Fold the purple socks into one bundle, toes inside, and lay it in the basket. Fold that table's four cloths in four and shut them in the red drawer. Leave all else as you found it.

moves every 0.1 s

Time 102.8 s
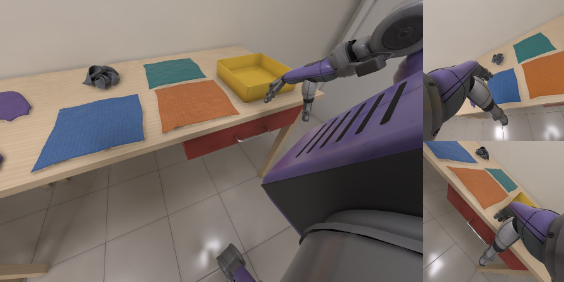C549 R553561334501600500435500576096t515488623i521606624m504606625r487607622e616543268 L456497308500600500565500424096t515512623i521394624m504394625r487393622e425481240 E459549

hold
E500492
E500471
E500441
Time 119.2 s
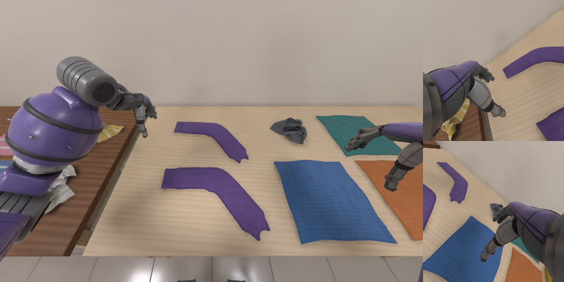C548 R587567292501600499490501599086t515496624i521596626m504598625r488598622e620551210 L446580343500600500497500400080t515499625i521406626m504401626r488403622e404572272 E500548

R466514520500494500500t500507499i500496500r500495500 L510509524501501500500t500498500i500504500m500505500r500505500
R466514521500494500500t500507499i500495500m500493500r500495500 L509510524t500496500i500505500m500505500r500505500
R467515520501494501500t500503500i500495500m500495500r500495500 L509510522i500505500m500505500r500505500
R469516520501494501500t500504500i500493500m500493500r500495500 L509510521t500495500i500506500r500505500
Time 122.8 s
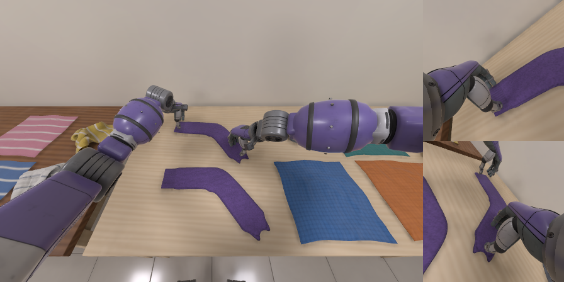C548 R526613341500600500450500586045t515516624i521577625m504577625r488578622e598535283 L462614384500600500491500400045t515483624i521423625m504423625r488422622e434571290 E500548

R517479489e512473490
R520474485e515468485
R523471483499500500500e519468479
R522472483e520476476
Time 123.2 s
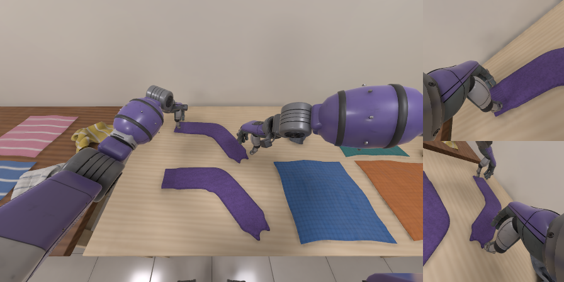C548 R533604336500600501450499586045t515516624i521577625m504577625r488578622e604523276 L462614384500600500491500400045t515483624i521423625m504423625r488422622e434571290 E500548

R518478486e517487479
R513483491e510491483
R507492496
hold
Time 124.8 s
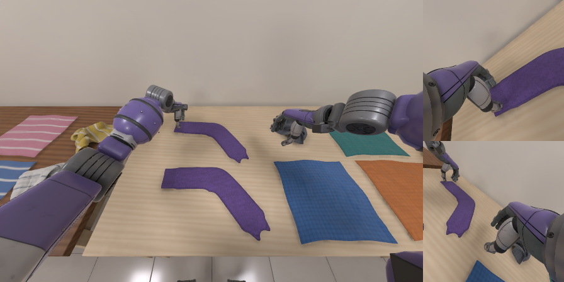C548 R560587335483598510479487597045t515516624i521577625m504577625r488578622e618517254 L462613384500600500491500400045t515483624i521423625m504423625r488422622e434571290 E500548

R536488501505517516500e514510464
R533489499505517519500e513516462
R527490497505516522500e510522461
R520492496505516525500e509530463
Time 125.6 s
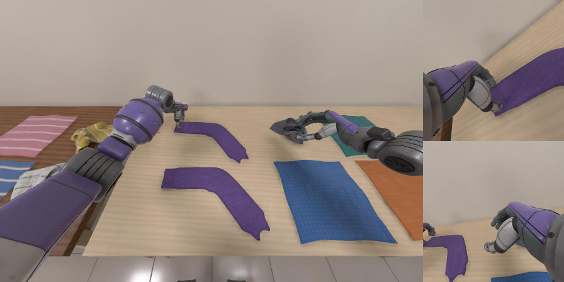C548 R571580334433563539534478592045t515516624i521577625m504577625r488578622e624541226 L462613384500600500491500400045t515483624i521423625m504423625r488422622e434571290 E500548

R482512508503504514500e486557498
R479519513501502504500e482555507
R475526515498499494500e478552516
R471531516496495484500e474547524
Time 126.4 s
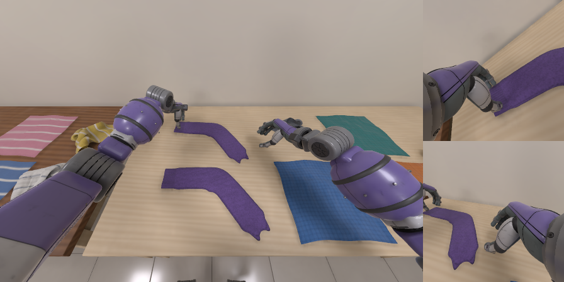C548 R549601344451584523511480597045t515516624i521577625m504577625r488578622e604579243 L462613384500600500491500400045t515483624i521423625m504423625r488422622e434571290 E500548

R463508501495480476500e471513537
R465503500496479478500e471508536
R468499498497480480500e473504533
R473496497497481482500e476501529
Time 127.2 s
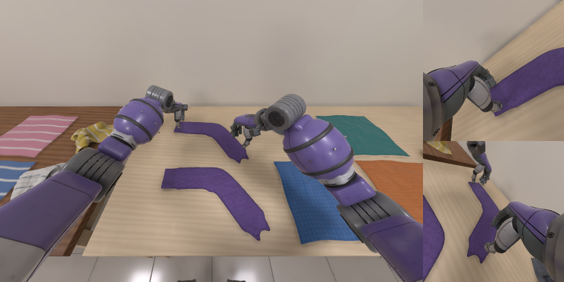C548 R527600342497600500452499588045t515516624i521577625m504577625r488578622e584583268 L462613384500600500491500400045t515483624i521423625m504423625r488422622e434571290 E500548

R495497499500495496500e494498507
hold
hold
R500500500500500500500
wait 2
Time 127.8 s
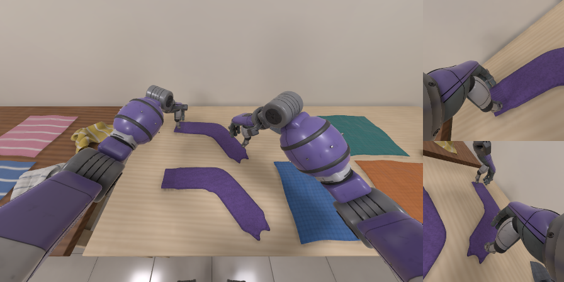C548 R526600341500600500450500586045t515516624i521577625m504577625r488578622e582582270 L462613384500600500491500400045t515483624i521423625m504423625r488422622e434571290 E500548

R500505500 L500501500
R500511500 L500503501
R499519501 L500505501
R499525501 L501506501
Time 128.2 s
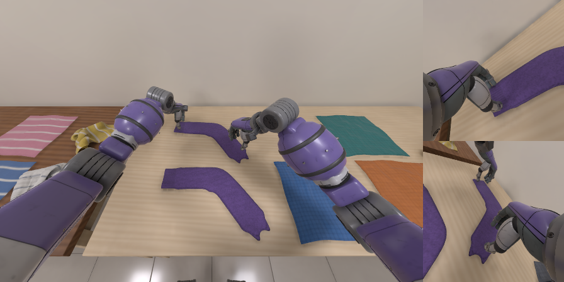C548 R525606342500600500450500586045t515516624i521577625m504577625r488578622e582584268 L462615385500600500491500400045t515483624i521423625m504423625r488422622e434571290 E500548

R499528501 L501507501
R499529501 L500507501500500499500
R499524501 L500506500
R499518500 L500505500
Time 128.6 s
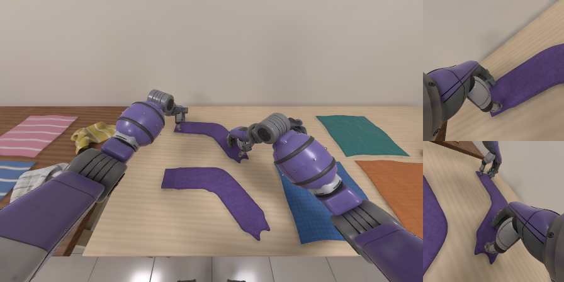C548 R525617342500600500450500586045t515516624i521577625m504577625r488578622e581587264 L463618385501600500491500400045t515483624i521423625m504423625r488422622e435572290 E500548

R500509500
R500503500
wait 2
R500500500
hold
R500501500 L500501501
R500502500 L500502501
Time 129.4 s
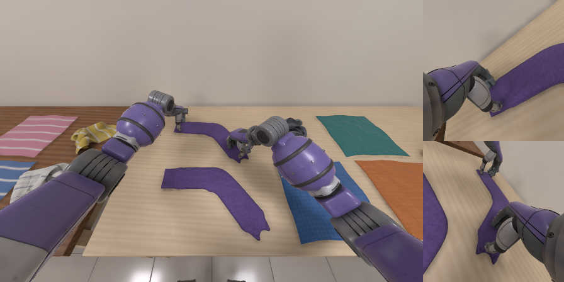C548 R525618342500600500450500586045t515516624i521577625m504577625r488578622e581588264 L462618385501600500491500400045t515483624i521423625m504423625r488422622e435572290 E500548

R500503500 L501503500
R500503500 L500504500
R500503500 L500504500
R500504500 L500504499
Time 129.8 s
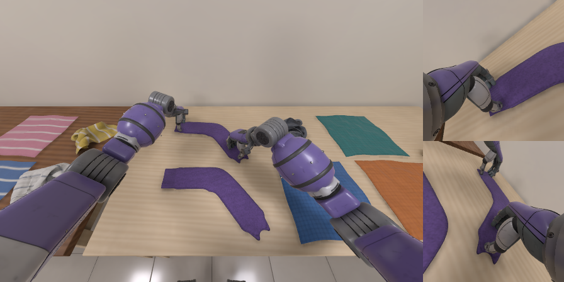C548 R525619342500600500450499586045t515516624i521577625m504577625r488578622e581588263 L463619385501600500491500400045t515483624i521423625m504424625r488422622e436572290 E500548

R500505500 L500505500
Lm500499500
Rt500501500
R500504500
Lm499499501
hold
Ri501501500
Rm500501500 Lm500498501
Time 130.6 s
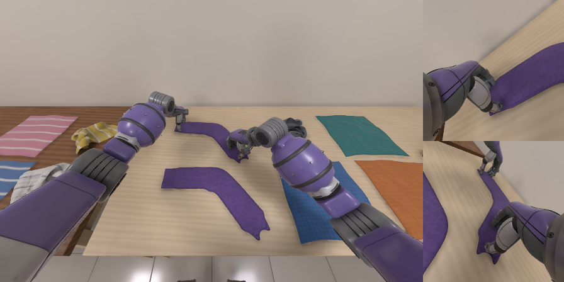C548 R525619342500600501450499587045t515516624i521577625m504577625r488578622e581588264 L463619386501600500491500400045t515483624i521423625m504424625r488422622e436572291 E500548

hold
Rt500501501
hold
Rt500502500i500499500r500496500 Lt501498500m500500501r500504500
Rt501511498i499494499m500497500r500494500 Lt501490499i500505500m500502500r500506500
Rt501520496i499489498m500494499 Lt501483497i500509499m500505499
Rt501520496i500489498m500494499r500496500 Lt501481497i500510499m500506499r500504500
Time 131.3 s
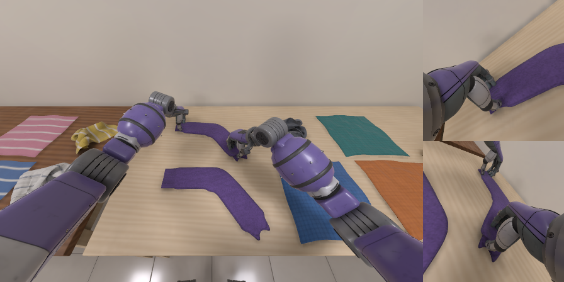C548 R525619342500600500450500586032t516526623i521572624m504574624r488573622e581588264 L463619386501600501491501400033t515475623i521428625m504426625r488428622e436572290 E500548

Rt501515496i500490498m500494499r500496500 L499504499t501486497i500509498m500506499r500504500
Rt500504499i500495500m500496500r500495500 Lt500495499i500506499m500505500r500505500
Rt500497502i500499501m500497501r500495500 Lt500502501i500502500r500506500
R501503500t499493503i500501501r500496500 L500504499t499505502i500499501
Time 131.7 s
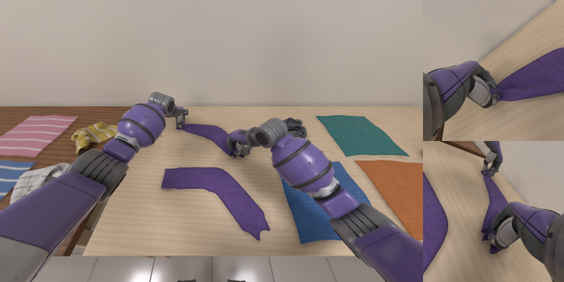C548 R525620342500600501450499586012t516539620i521564623m504568623r488568622e581588263 L463619385501600501491501400014t516463621i521436624m504432624r488432622e436572290 E500548

R501504500t499494502i500501501r500496500 Lt499506502r500503500
Rt499495501m500499501r500497500 L500505499m500500501r500502500
Rt500495501i500502501 Lt500504501r500502500
Rr500499500 Lt500504501i500498501
Rm500500501
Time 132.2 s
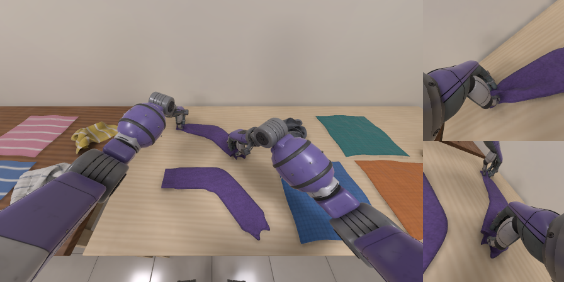C548 R525620343500600501450499586019t515531623i521564624m504567625r488563622e581588263 L463619386501600501491501400019t515469623i521435624m504433624r488437622e436572290 E500548

Rt500495501i500504501m500502501r500503500 Lt500505501i500497501m500498501r500497500
Rt500493502i500506501m500503501r500507500 Lt500507501i500495501m500497501r500493500
Rt500492502i500506501m500504501r500508500 Lt500508501i500494501m500496501r500492500
Ri500506501 Lt500507501i501494501m500496501
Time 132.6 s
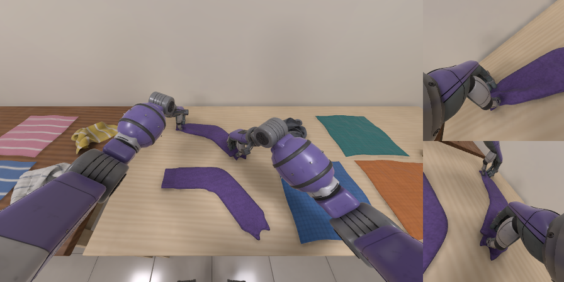C548 R525619343500600501450499586026t515528624i521568625m504569625r488570622e581588264 L463619386501600501491501400026t515474624i521433625m504432625r488430622e436572290 E500548

R501504500t499493501m500504501 Lt500506501i501494501m500496501
Rt499492501i501504501 L499505500t500506501m500496501
Li500496501
Rt500498500i500499500m500499500r500498500 Lt500500501i500499500m500499500r500504500
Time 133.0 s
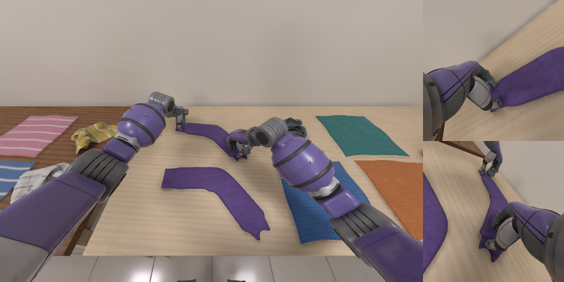C548 R525619343500600501450499586032t515523624i521571626m504571625r488571622e581588264 L463619386501600501491501400032t515477624i521429625m504429625r488429622e436572291 E500548

Rt500503500m500499500r500496500 Lt501491499i500504499m500502500r500506500
Rt501508498i500496499m500498499r500494500 L500505499t501484496i500509498m500505499
Rt501513497i500493498m500497499 Lt502480495i499510498m500506499
Rt502519495i500490498m500495499 Lt502481494i499511498m500506499r500502500
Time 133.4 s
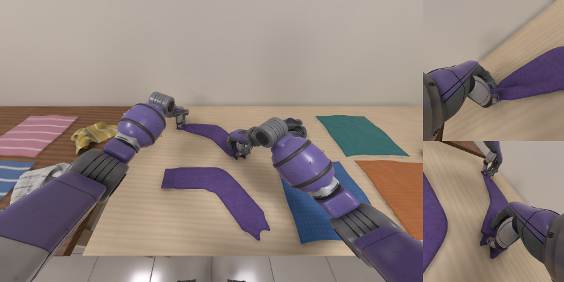C548 R525619342500600501450499586023t515530623i521567624m504569624r488566622e581588263 L463619385501600500491500400012t516463621i521437624m504434624r488435622e436572290 E500548

Rt502523492i499487496m500493498 Lt501489497m500505500r500503500
Rt502516494i499490497r500498500 Lt500498500i500504500r500504500
R500503499t500506499i500495499m500497500r500497500 L499504499t499503502i500501500r500504500
Rt500499501i500497500r500497500 L499505499t499505502r500504500
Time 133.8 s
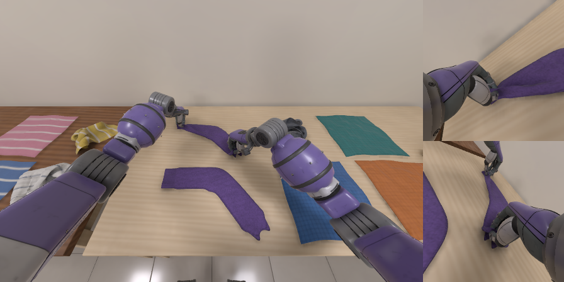C548 R525620342500600501450499586001t516545619i521560623m504562623r488563622e581588263 L463619385501600501491501400004t516458621i520441624m504439624r488439622e436572290 E500548

R500504500t499495503i500499501m500500502r500497500 Lt499505502i500500501m500500501
Rt499494503i500500501r500497500 Lt499505502i500499501m500499501
Rt499494502i500501501r500497500 Lt499505502i500498501
R501505499t500496501 Lm500499501
Rt500495501i500503501m500502501r500501500 Lt499505501i501497501m500498501r500498500
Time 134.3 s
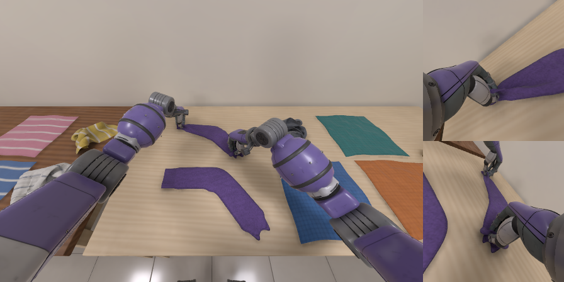C548 R525620343500600501450499586007t515538622i520559624m504561624r488559622e581588263 L463619386501600501491501400008t516462623i520440624m504439624r488441622e436572290 E500548

R501504499t500492502i501505501m500503501r500505500 Lt499508501i501496501m500497501r500495500
Rt500492502r500506500 Lt499508502i500495501r500494500
Rt500492502i501505501m500503501 Lt500508502i500495501m500497501
R500505500t500492501i500504501 Lt500507502i500495501m500497501
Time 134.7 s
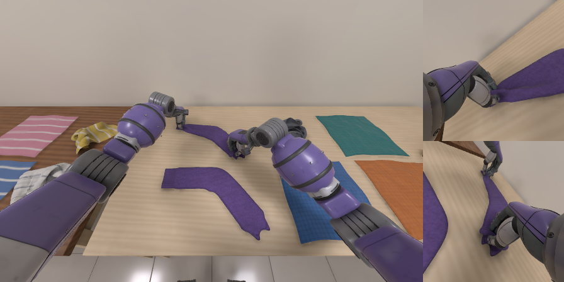C548 R525620342500600501450499586014t515534623i521562624m504563624r488564622e581588263 L463619386501600501491501400014t515466623i521438625m504437624r488436622e436572290 E500548

Rt500497501r500497500 L499505500t500502501i500499501m500499501r500503500
Rt500505499i500499500m500499500r500495500 Lt500496499i500502500m500501500r500506500
R501504500t501513497i500495499m500497500 Lt501491498i500505499m500502500
Rt502520493i499490497m500495498 Lm500503499
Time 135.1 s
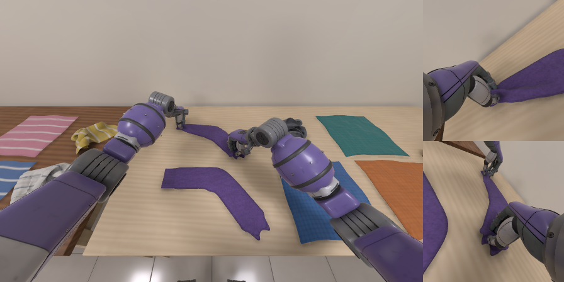C548 R525619342500600501450499586010t515537623i521562624m504563624r488561622e581588263 L463619386501600501491501400011t515464623i521438625m504437625r488440622e436572290 E500548

Rt503523490i499487495m500493497 Lt501490497i500506498m500503499
Rt502516493i499490496m500495498r500499500 Lt501488495i500508497m500504499r500501500
Rt502517492i500488496m500496499 Lt502483492i499510496m500505498
R501504500t503518491i500487495m500496499r500498500 Lt502480490i499512495m500506498r500501500
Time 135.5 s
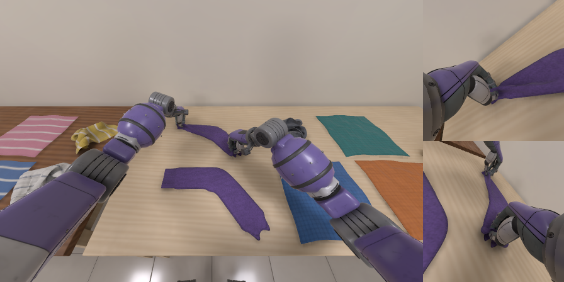C548 R525620342500600501450499586000t516545620i521559624m504558623r488559622e581588263 L463619386501600501491501400000t516457621i520442624m504441623r488442622e436572290 E500548

Ri500486495m500495499 L500505499t502481491r500501500
Rt502517492i499487496r500498500
Rt502515493 Lt502482492i500512496r500501500
Rt502514494i499489496r500498500 Lt502484493
Rt502519491i499486495m500495498 Lt502480490i500514495m500506498
Ri499485495 Lt502479490i499515495m501507498r500501500
Rt503520490i499484494m500494498r500499500 Lt502478489i499515494
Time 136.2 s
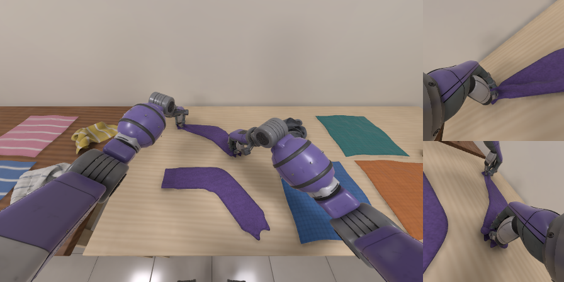C548 R525620342499600501450499586000t516545621i520559624m504557623r488556622e581588263 L463619386501600501491501400000t516457622i520442624m504442624r488444621e436572290 E500548

Rt503521490 Li499516494
R501504500t503522489r500499500 Lt503477489m500507498r500501500
Ri500483493m501494497r500499500 Lm500507497
Rm501493497r500499500 Li500517493r500501500
Lt503476488m500508497r500501500
hold
Li498517493
Lr500501500
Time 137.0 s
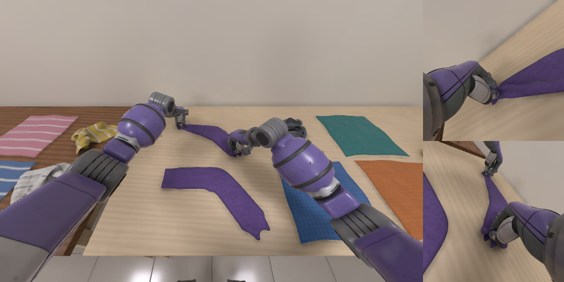C548 R525619342499600501450499586000t515545621i520559625m504556624r488554622e581588263 L463619386501600501491501400000t517457622i522442625m504444624r488446621e436572290 E500548

hold
hold
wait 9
R501499500 L499499500
R501491500 L499492500
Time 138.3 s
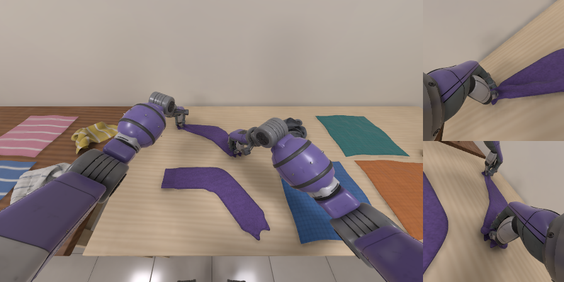C548 R525619342500600500450499586000t515546621i520559625m504556624r488554622e581588263 L463619385501600500491500400000t516456622i520442625m504444624r488447621e436572290 E500548

R501481501 L500482500i500518493
R502473500 L502474499t503476488
R503472500 L503471500
R504472501 L503473500t502476488m501507497r500501500
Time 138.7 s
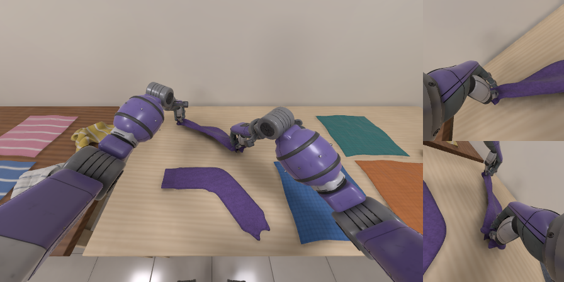C548 R526609342500600500450499586000t515546621i520559625m504556624r488554622e582585266 L464609385501600500491500400000t517455622i523442625m504445624r488447621e435570291 E500548

R505473501499500499500 L504474500i497519492
R506473501499499499500 L505474499500499500500
R508475501499498500500 L507475498500498501500
R511476501499498500500 L508476497499497501500t503476487
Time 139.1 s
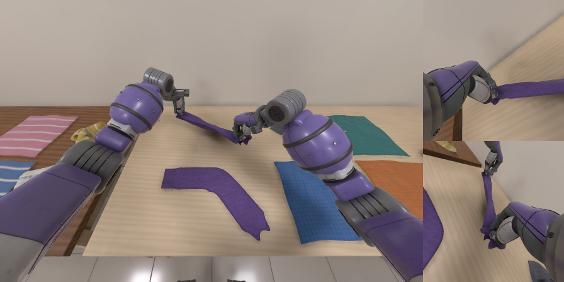C548 R528598343500600499449501586000t515546621i520559625m504556624r488554622e584581270 L466598385500600500493500400000t516455622i521442625m504445624r488448621e435567293 E500548

R514476502500498500500 L510475496
R516476502500498500500 L512476494499498500500
R518478502499498500500 L513478494500497500500
R518479503499498500500 L514479494500498500500
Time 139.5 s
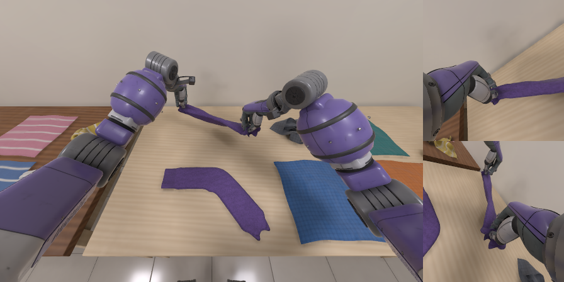C548 R534589343500600499446501584000t515546621i520559625m504556624r488554622e587575273 L470589383500600500496500400000t516455622i521442625m504445624r488448621e437564295 E500548

R517482502 L511483494499498500500
R513487501500499500500 L508487496
R507494501 L505494498
L502498499
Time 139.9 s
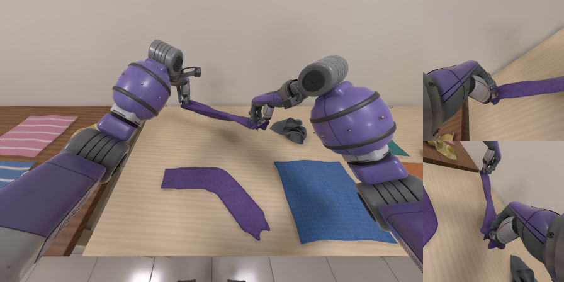C548 R540582344500600499445501583000t516546621i520559625m504556624r488554622e590572273 L474582381500600499499499400000t516455622i521442625m504445624r488448621e439562296 E500548

hold
hold
hold
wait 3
B495500500
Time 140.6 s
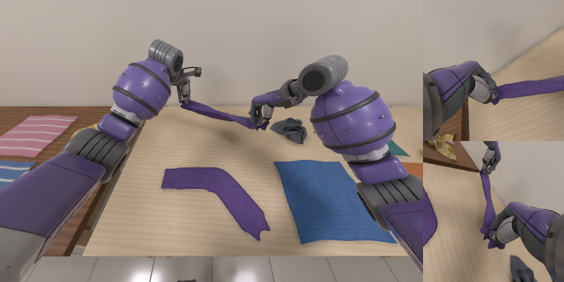C548 R541582344501600499445501583000t516546621i520559625m504556624r488554622e590572273 L474582380500600499498499400000t516455622i521442625m504445624r488448621e439562296 E500548

B483500500
B467500500
B453500500
B444500500
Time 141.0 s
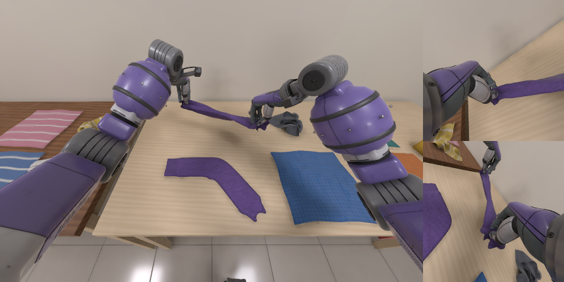C548 R541582344501600499445502583000t516546621i520559625m504556624r488554622e590572276 L474582380500600499498499400000t516455622i521442625m504445624r488448621e439562299 E500548

B442500500
B444500500
B451500501
B463500501
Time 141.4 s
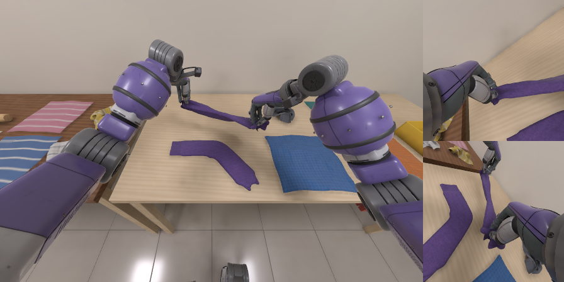C548 R541582344501600499445501583000t516546621i520559625m504556624r488554622e590572276 L474582380500600499498499400000t516455622i521442625m504445624r488448621e439562299 E500548

B478500500
hold
hold
hold
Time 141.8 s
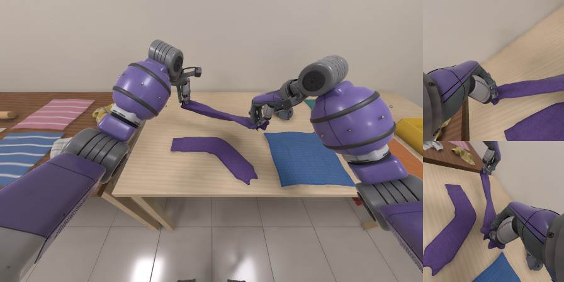C548 R541582344501600499445501583000t516546621i520559625m504556624r488554622e590572273 L474582380500600499498499400000t516455622i521442625m504445624r488448621e438562296 E500548

hold
hold
hold
hold
